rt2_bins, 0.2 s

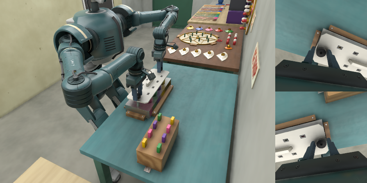R 310 -151 113, -1 1 -100, -2 -100 -1, 39. L 315 144 112, 1 1 -100, 13 -99 -1, 39. Base. Camera 645 -785 627, -38 73 -57, 90 43 -5

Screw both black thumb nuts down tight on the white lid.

0 128 128 128 129 126 212 164 128 128 128 126 128 213 164 128 128 128
